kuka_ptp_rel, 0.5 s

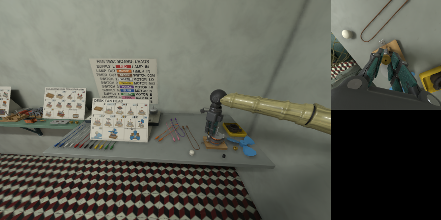R joints 113 55 73 106 103 88 7, 721 -287 112, 0 1 -100, 66 -75 0, 22. Torso joints 480. Base. Camera 142 0 558, 89 1 -46, 1 -100 0

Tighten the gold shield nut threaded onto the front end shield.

PTP_REL {A1 1.80, A2 -0.26, A3 -2.41, A4 0.29, A5 0.34, A6 -1.43, A7 55.41}
GRIP(18.9)
